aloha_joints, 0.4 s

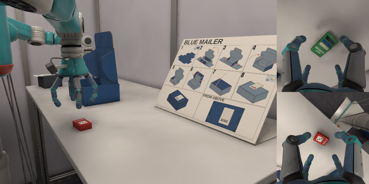R joints 31 83 -47 143 -107 82 165, 261 -326 87, 0 1 -100, 14 99 1, 82, tips 0 -48 123, 48 0 123, 0 48 123, -47 0 123. L joints 61 46 -52 52 -107 85 102, 583 395 61, 1 0 -100, 5 100 0, 111, tips 0 62 123, 62 0 123, 0 -62 123, -62 0 123. Torso joints 520. Base. Camera 74 -947 244, 54 82 -21, 83 -55 -2
[1.056, 0.797, -0.911, 0.910, -1.874, 1.485, 1.774, 0.88, 0.000, 0.062, 0.123, 0.062, 0.000, 0.123, 0.000, -0.062, 0.123, -0.062, 0.000, 0.123, 0.533, 1.443, -0.827, 2.498, -1.876, 1.425, 2.887, 0.65, 0.000, -0.048, 0.123, 0.048, 0.000, 0.123, 0.000, 0.048, 0.123, -0.047, 0.000, 0.123, 0.520, 0.000, 0.000, 0.000]

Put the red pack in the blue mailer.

[1.057, 0.799, -0.911, 0.912, -1.873, 1.487, 1.775, 0.89, 0.000, 0.062, 0.123, 0.063, 0.000, 0.123, 0.000, -0.063, 0.123, -0.062, 0.000, 0.123, 0.436, 1.410, -0.835, 2.465, -1.984, 1.397, 2.883, 0.66, 0.000, -0.048, 0.123, 0.048, 0.000, 0.123, 0.000, 0.049, 0.123, -0.048, 0.000, 0.123, 0.520, 0.000, 0.000, 0.000]
